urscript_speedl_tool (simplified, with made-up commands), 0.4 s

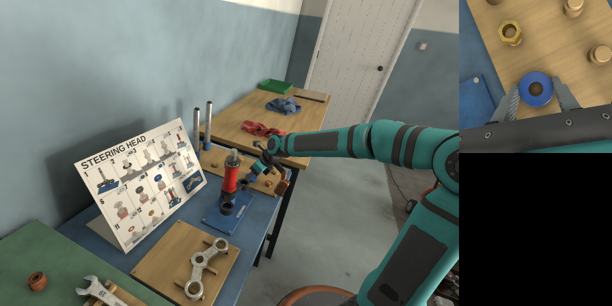R 165 624 836, -34 90 28, 62 0 78, 54. Camera 642, 6 52 85, 99 -11 0

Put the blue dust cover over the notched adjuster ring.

speedl(in_tool([0.087, -0.040, -0.127, 0.02, 0.00, -0.03]), a=5)
rq_move(153)
